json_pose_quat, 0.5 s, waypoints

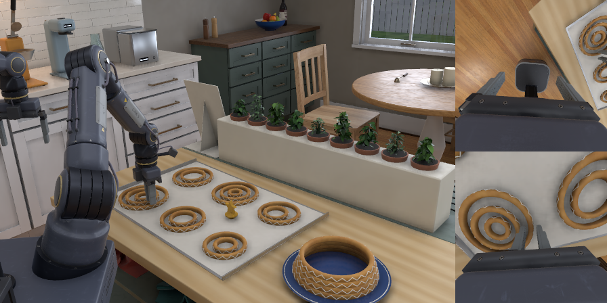R 476 -289 37, 0 0 -100, -91 -42 0, 22. L 443 50 275, 0 0 -100, 0 -100 0, 110. Base. Camera -877 -462 728, 93 -5 -37, -8 -100 -4
{"right": {"position": [0.476, -0.289, 0.037], "rotation": [0.000, -0.843, 0.539, 0.002], "gripper": 0.022}, "left": {"position": [0.443, 0.050, 0.275], "rotation": [0.000, -1.000, 0.000, 0.001], "gripper": 0.110}, "base": [0.000, 0.000, 0.000]}

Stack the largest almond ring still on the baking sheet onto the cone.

{"right": {"position": [0.477, -0.289, 0.017], "rotation": [0.001, -0.842, 0.539, 0.001]}}
